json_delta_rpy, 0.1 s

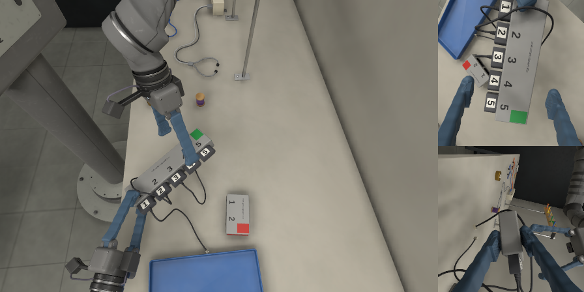R 475 -248 927, -13 99 -10, -38 4 93, 29. L 535 -115 1011, 24 -23 -94, -76 55 -33, 114. Camera 679 -343 1499, -9 45 -89, 96 27 4

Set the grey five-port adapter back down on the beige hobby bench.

{"right": {"grip": 0.15}, "left": {"position": {"x": 2.6, "y": -2.1, "z": -10.1}}}
